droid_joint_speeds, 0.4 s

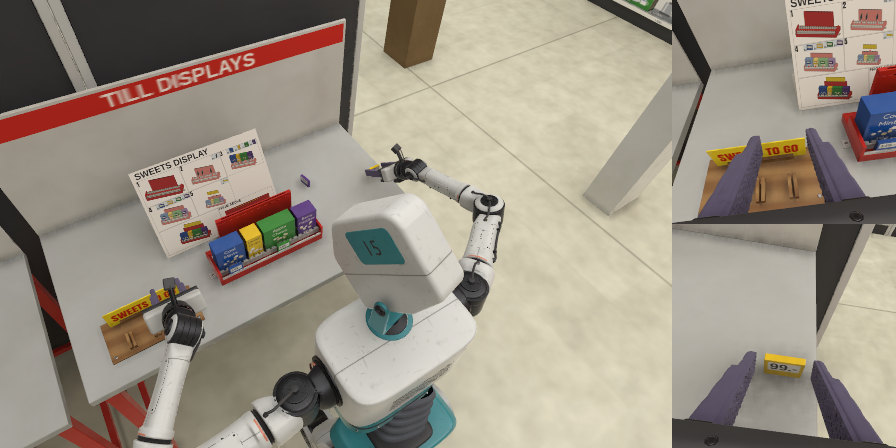R joints 84 59 -100 66 -98 26 15, 713 -481 882, 76 0 -64, 1 -100 0, 64. L joints 85 97 -64 135 -111 62 45, 478 380 1087, 82 0 -58, 0 -100 0, 51. Torso joints 321. Base. Camera -207 366 2108, 50 -36 -79, -54 -84 5

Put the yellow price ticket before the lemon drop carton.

[-0.01, -0.02, 0.00, -0.03, 0.02, -0.01, -0.02, 0.75, 0.00, 0.00, 0.00, 0.00, 0.00, 0.00, 0.00, 0.60, 0.000, 0.000, 0.000, 0.000]
